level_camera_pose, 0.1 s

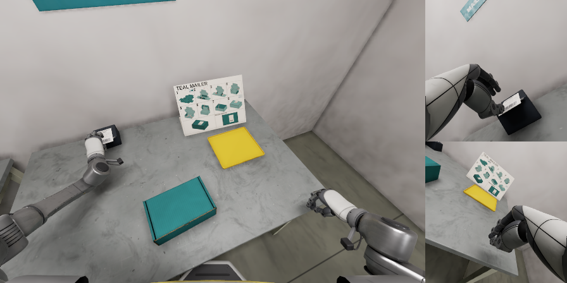R 381 644 233, -6 98 20, -26 -21 94, 0, tips 18 47 133, 26 57 136, 7 55 134, -11 45 65. L -566 655 567, -37 63 69, 29 78 -55, 29, tips 15 -28 134, 25 -74 135, 7 -73 135, -11 -74 132. Base. Head 0 49. Camera 778, 0 76 65, 100 0 0
R595661308494598520474479594000t500500500i500500500m500500500r500500500 L359664392463563569529578445029t500500500i500500500m500500500r500500500 B500500500 E500500

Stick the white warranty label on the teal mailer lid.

Rt501501500i499498499r500500499 L358673393462558572527582449029i500501500
